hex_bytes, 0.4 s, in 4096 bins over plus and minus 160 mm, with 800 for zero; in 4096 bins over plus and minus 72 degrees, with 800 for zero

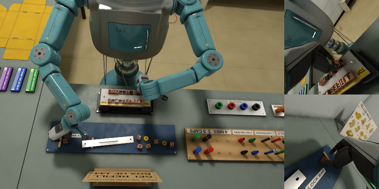R -265 961 252, 0 100 0, -95 0 -32, 14, tips 15 26 124, 15 68 126, 6 44 74. L 75 908 497, -21 98 1, 1 1 -100, 6, tips 15 -31 124, 16 -60 125, 7 -44 63. Base. Camera 1017, 9 89 46, 100 -10 0

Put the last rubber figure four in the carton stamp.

800800800800800800D9D8008008008008008008008008008107FD8657DC7F37FAFFF800800800800800800800800800800800800
